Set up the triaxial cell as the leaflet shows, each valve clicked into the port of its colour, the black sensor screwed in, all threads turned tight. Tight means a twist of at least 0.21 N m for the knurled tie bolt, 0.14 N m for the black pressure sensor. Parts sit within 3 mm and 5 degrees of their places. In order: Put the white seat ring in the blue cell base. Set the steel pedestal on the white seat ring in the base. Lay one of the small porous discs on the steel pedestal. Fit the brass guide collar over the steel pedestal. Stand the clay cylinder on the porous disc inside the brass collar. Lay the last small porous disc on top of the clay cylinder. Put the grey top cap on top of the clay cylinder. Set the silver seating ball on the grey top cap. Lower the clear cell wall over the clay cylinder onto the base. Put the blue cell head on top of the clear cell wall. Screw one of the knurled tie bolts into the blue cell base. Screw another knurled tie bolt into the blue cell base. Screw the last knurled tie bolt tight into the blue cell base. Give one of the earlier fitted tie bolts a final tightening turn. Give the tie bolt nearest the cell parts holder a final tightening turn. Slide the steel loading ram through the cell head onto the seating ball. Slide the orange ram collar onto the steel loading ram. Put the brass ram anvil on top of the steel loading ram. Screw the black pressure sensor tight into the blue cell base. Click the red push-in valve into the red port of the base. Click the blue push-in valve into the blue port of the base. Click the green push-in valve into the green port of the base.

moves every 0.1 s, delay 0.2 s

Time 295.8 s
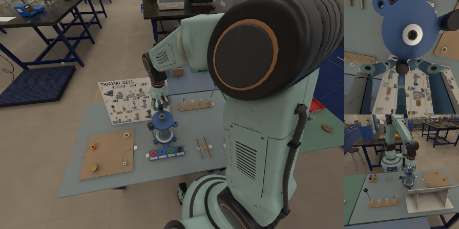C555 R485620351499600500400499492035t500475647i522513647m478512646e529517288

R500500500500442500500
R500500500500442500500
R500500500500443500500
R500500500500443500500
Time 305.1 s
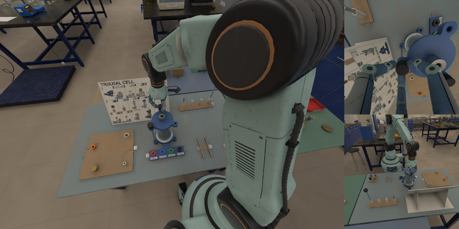C555 R485621351500600500448500415027t500480647i520511647m482510647e529517288

Rt500505497i490495496m509495496
Rt500510494i483491492m516491491
Rt500512494i483490491m518490490
Rt500509496i487492494m514492493
R500499500500513500500m514493493
R500499500500536500500
R500499500500552500500
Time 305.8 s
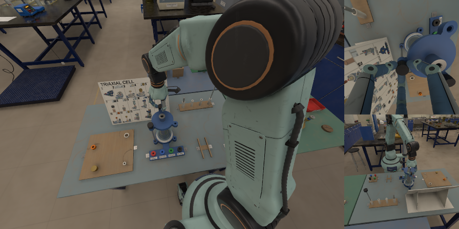C555 R485621351499600500442500419024t500481646i519510646m483510646e529517288

R500500500500557500500i484494493m514491493
R500500500500558500500t500511495i482493491m515490491
R500499500500557500500t500513494i480492490m517489490
R500499500500558500500i479492490m518489490
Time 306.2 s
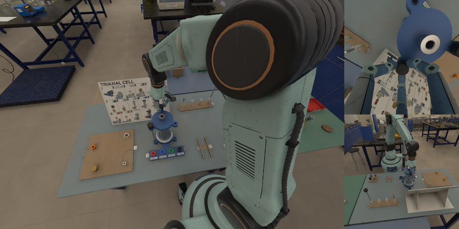C555 R485621351499600500401499488023t500481646i519509646m484509646e529517288

R499499500500558500500
R499499500500557500500
R499500500500559500500
R499500501500559500500
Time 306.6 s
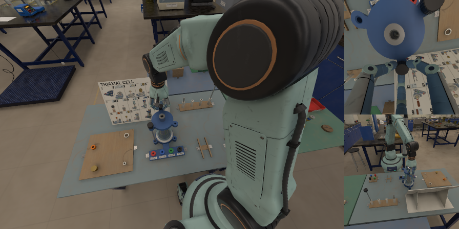C555 R485621351499600500427499568023t500481646i519509646m484509646e529517288

R499499501500558500500
R499500501500558500500
R499500501500557500500
R499500501500558500500
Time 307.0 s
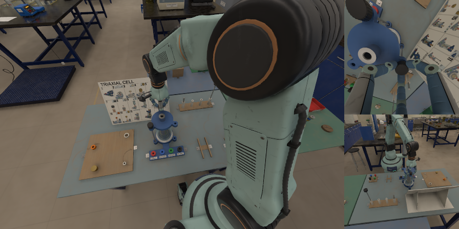C555 R485621351499600500506500600023t500480646i518509646m483508646e529517288

R499500502500558500500
R499500502500558500500
R500500502500559500500
R500500502500559500500
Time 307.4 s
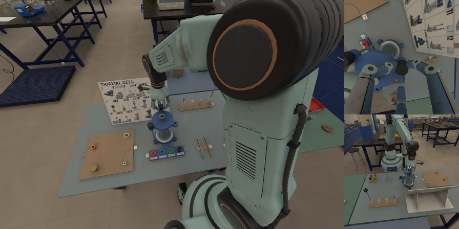C555 R485621351499600500580501560023t500481646i517509646m483508646e529517288

R500500502500558500500
R500500502500559500500
R500500502500559499500
R500500502500544499500
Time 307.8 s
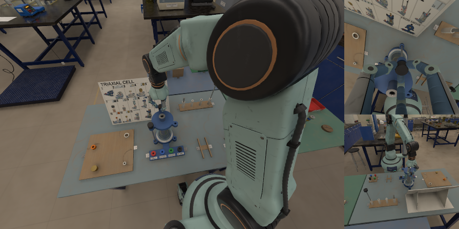C555 R485621351499600500597501475023t500481646i517509646m483508647e529517288

R500500501501521500500
Ri482491490m520490488
hold
hold
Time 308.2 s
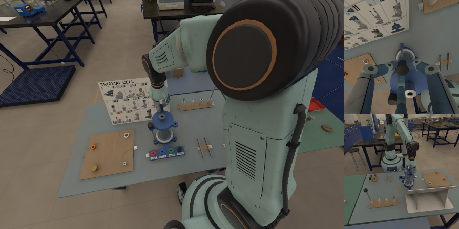C555 R485621351499600501579501439023t500481646i517510646m483508647e529517288

Rt500507497i490495495m511495495
Rt500499500i499500500m500500501
Rt500498500i502501500m498501500
Rt500496500i503502500m497502500
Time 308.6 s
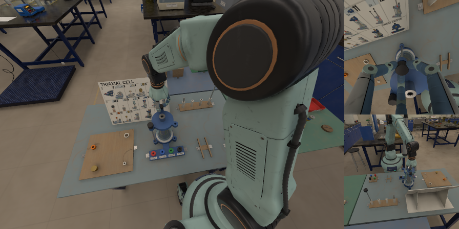C555 R485621351499600501579501439025t500480646i518510646m482509647e529517288

R500500501t500492500i507504500m492505499
Rm492506499
Rm495504499
Rm499502500
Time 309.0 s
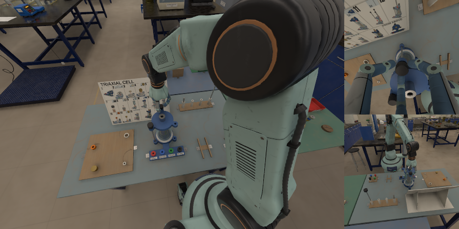C555 R485621351499600501579501439039t500473646i524514646m475513646e529517288

Rt500499500
hold
R500495500
R500488500
R502483501500499500500
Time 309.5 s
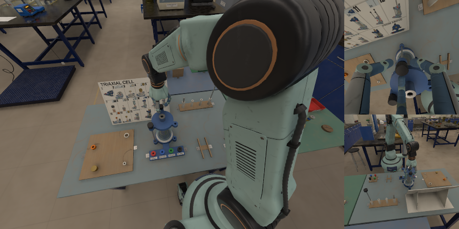C555 R485620351499600501579501439043t500471646i526515646m474515646e529517288

R505482502499496500500
R512484507499487500500
R521488513500476500500
R530494518500467500500
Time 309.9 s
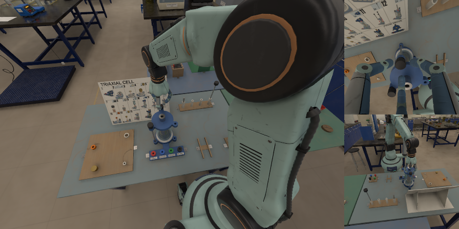C555 R487613353499600500585501447043t500471646i526515646m474515646e531515286

R536498522500460500500
R540500525500455500500
R541501525501453500500
R542502525501453499500
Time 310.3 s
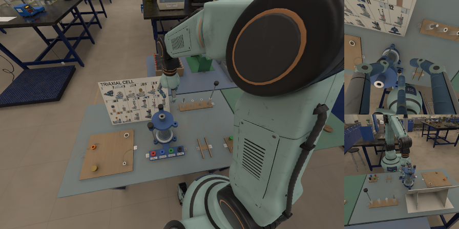C555 R502611362499600500600501502043t500471646i526515646m474515646e536515289

R542502524501453499500
R541502525500453500500
R541503525500453500500
R541503525501454500500
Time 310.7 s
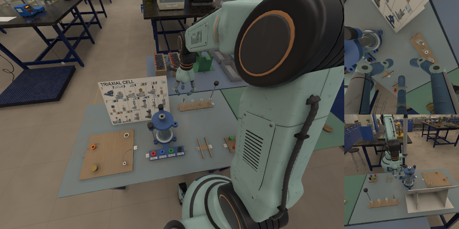C555 R521612373499600501575501566043t500471646i526515646m474515646e541518294

R541502524501454499500
R541502525501453499500
R541502525501453500500
R541503525500454500500
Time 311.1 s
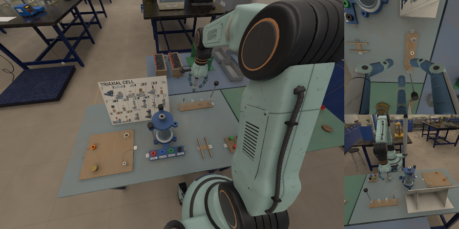C555 R539613384499600501514499599043t500471646i526515646m474515646e547522302

R542503525500453499500
R541503525501453499500
R541503525501453500500
R538503523501457500500
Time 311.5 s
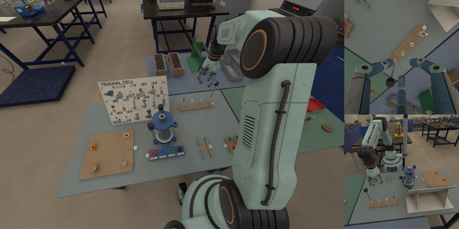C555 R557614395499600501447499585043t500471646i526515646m474515646e554529310

R533504520501463499500
R525505515501471499500
R516506510500481500500
R509504505500489500500
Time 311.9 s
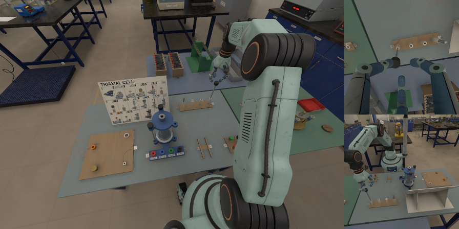C555 R572616404499600501410499544043t500471646i526515646m474515646e561538318

R503502502
hold
hold
hold
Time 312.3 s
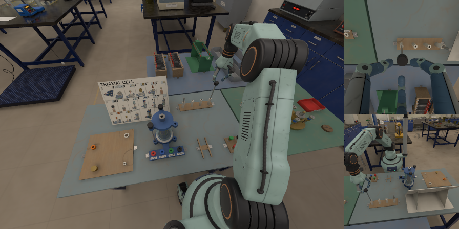C555 R574617405499600501406499535043t500471646i526515646m474515646e562540320

R500506497
R500513494500500499500
R500516494
R500514497
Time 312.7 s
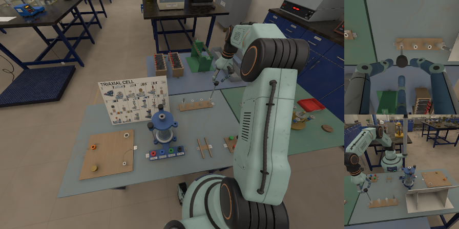C555 R574620404500600501406499535043t500471646i526515646m474515646e562539319

R500509500
hold
hold
hold
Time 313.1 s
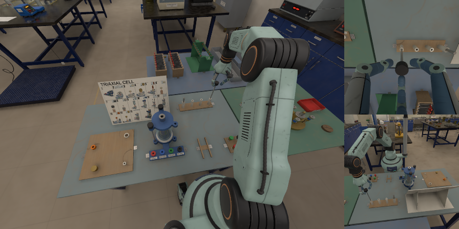C555 R574624403500600501406500535043t500471646i526515646m474515646e562540319

Rt500504500i496498500m504498500
hold
Rt500504500i496498500m504498500
Rt500504500i496498500m504498500
Rt500504500i496498500m504498500
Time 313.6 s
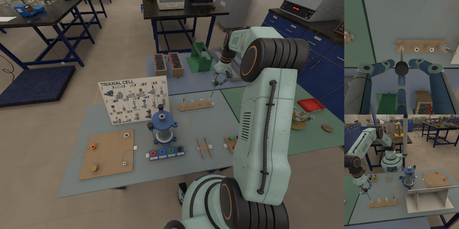C555 R574624403500600501406500535036t500475646i522513647m477513646e562540319

Rt500504500i496498500m504498500
Rt500504500i496497500m504497500
Rt500504500i496497500m504497500
Rt500501499i497498498m503498498
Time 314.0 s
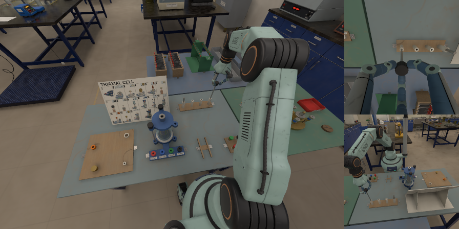C555 R574624403500600501406500535026t500479647i518510647m481511647e562540319

Rt500506497i491495495m509495495
Rt500511495i485492492m515492492
Rt500512495i484491492m515491492
hold
hold
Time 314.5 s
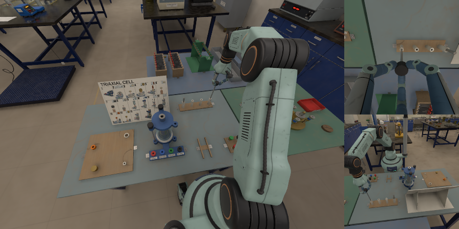C555 R574624403500600501406500535024t500480646i517510646m483510646e562540319

R500491500
R500480500i486492492m515492492
R500468499
R500462499
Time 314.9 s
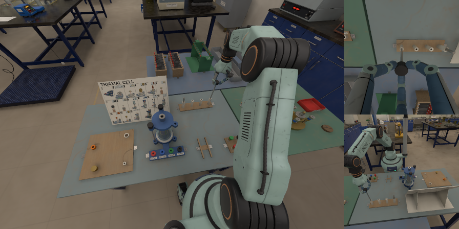C555 R574620403500600501406500535023t500480646i516509646m482510646e561539319

R499466499
R496475496
R487479488
R477479478
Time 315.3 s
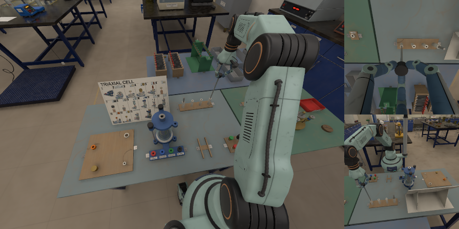C555 R573606402500600501406500535023t500480646i516509646m483510646e561535316

R470479470
R467479466
R466480465
R465481465
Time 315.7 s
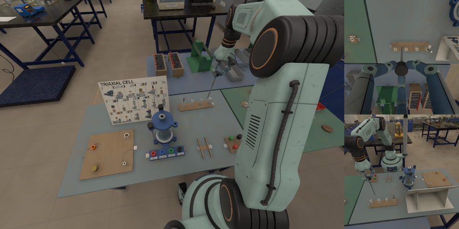C555 R562597391500600501406500535023t500480646i516509646m483510646e555523304

R465481465
R465481465
R465481465
R465481465
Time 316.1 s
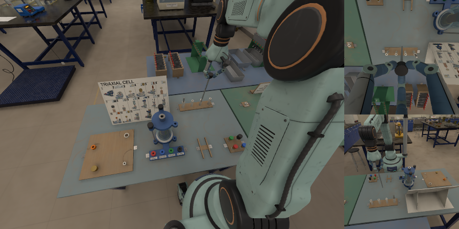C555 R546589375500600502406500535023t500480646i516509646m483510646e550513288

R465481465
R466481466
R465481466
R465481466
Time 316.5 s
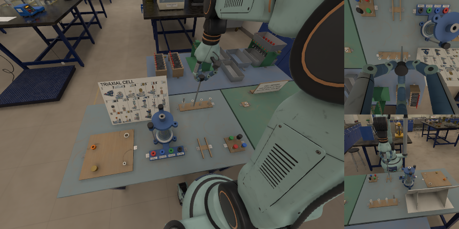C555 R531580359500600501406500535023t500480646i516509646m483510646e547508274

R465481465
R465481465
R465482465
R465482466
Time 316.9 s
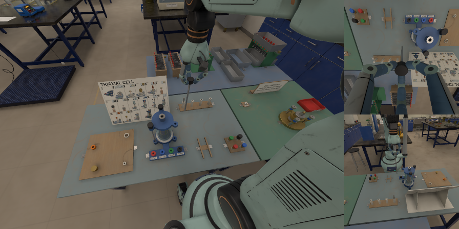C555 R515572344500600501406500535023t500480646i516509646m483510646e548505263

R468485470
R474490476
R483497485
R492505493
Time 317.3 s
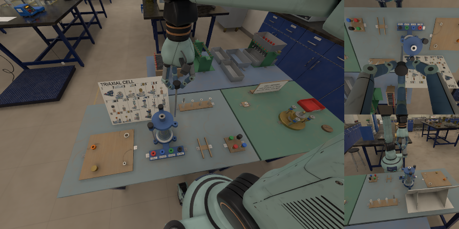C555 R502566331500600501406499535023t500480646i516509646m483510646e550504257

R497508497t500512495i487491493
R499507500
hold
R501501500
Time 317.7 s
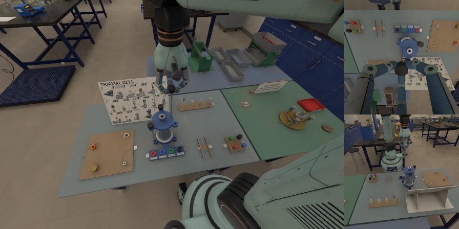C555 R500569329499600501406499535023t500480646i517509646m483510646e550504257

hold
hold
hold
R502500499
R504501498
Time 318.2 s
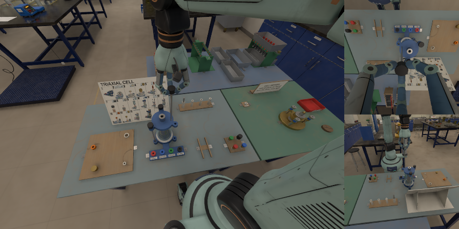C555 R500569329499600501406499535023t500480646i517509646m483510646e550504257

R505501498t500512494i486492493m514491493
R505501498
R505501498500500499500
R505501497
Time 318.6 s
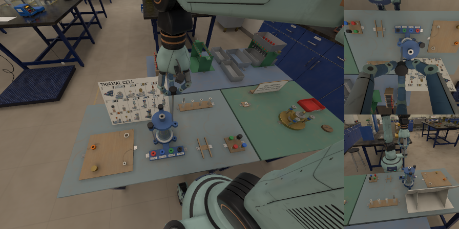C555 R502569328499600500406499535023t500480646i517509646m483510646e551504255

R505501497
R505501498
R504502499
R502503499
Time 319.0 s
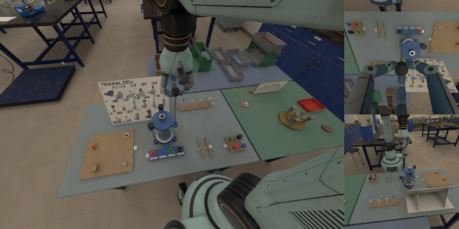C555 R504570327500600500406500535023t500481646i516510646m482510646e552504254

R500504500499500499500
R500504500
R500505500500500500500
R500505500
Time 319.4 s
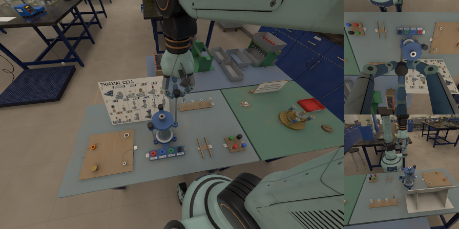C555 R505572326501600500406501535023t500481646i516510646m482510646e552504254

R500504500
R500504500
R500503500
hold
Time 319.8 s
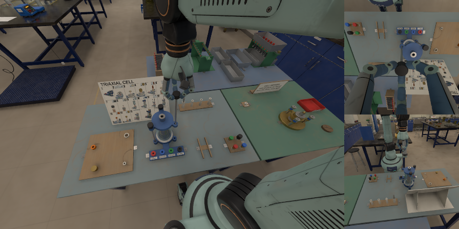C555 R504574326501600500406500535023t500481646i516510646m482510646e552504254

hold
hold
R500500500
hold
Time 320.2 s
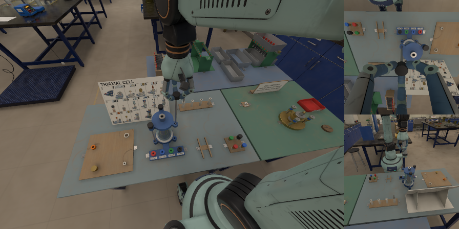C555 R504574326500600500406500535023t500481646i516510646m482510646e552504254

hold
hold
R500508500
R500519499
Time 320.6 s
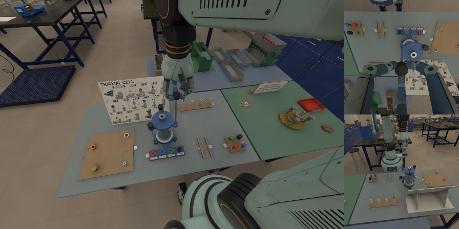C555 R504574326500600500406500535023t500481646i516510646m482510646e552504254

R500531500
R501541500
R501547500
R501549499
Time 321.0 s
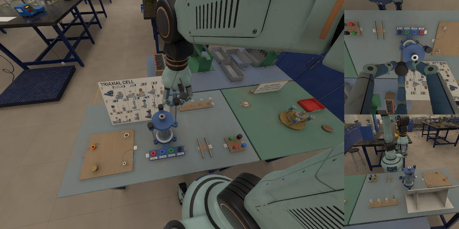C555 R505587326501600500406501535023t500480646i516510646m482510646e550504256

R500549499
R500546499
R501537499
R501527499
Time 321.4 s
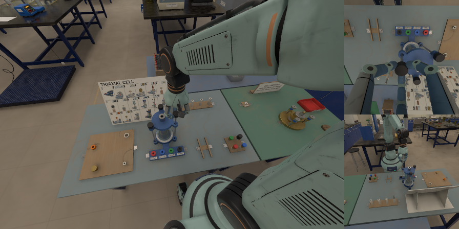C555 R505609326501600500406501535023t500480646i516510646m482510646e546505262

R501516499
R501508500
R500503500
hold
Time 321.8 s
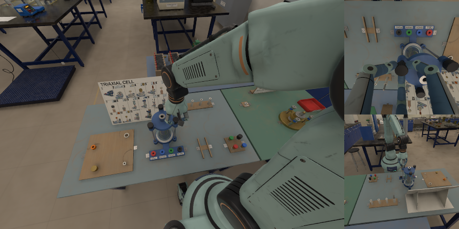C555 R505617326501600500406500535023t500481646i516510646m482510646e544506266

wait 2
R500500500
R500501501
R500502501
R500504500
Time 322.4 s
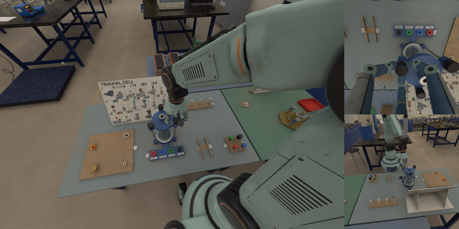C555 R505618326501600500406500535023t500481646i516510646m482510646e544506266

R500505500
R500504500
R500504500
R500504500i487490493
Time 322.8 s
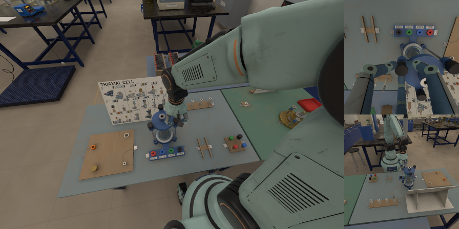C555 R505619326501600500406501535023t500481646i516510646m482510646e543506267

Rt500510496i485491492m516491492
R500500500
hold
hold
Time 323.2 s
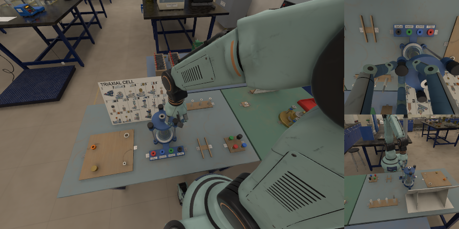C555 R505620327501600500406501535023t500481646i516510646m482510646e543507268

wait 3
R501500499500524500500t500512494i484491491m516490491
R501500500500548500500t500513494i483490490m517490490
R501500500500557500500m517489490
R501500500500558500500
R501500500500558500500
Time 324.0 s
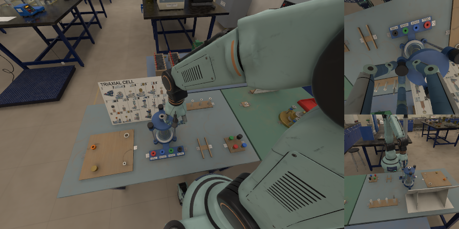C555 R505620327500600500431500572023t500481645i517509646m483511646e543507268

R502500499499558500500
R502500499499558500500
R501500499500558500500
R501500499500557500500i480492489m515488491
